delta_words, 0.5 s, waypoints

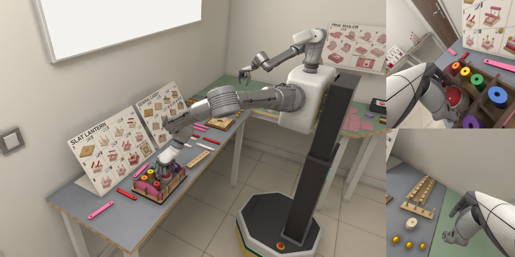R 384 712 1809, 1 100 0, -74 0 67, 24, tips 14 23 134, 16 79 135, 7 47 80, -11 43 72. L -118 840 949, 0 100 1, 71 -1 70, 42, tips 12 -11 134, 16 -91 136, 7 -47 80, -11 -44 71. Base. Camera 1720, 1 52 85, 100 -2 0

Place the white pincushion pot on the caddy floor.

R right 1 tipaway 0 open 1t500500500i500500500m500500500r500499499 L right 18 up 66 near 11 cw 12 open 29t496520499i500479499m500500500r500500500 B500500500
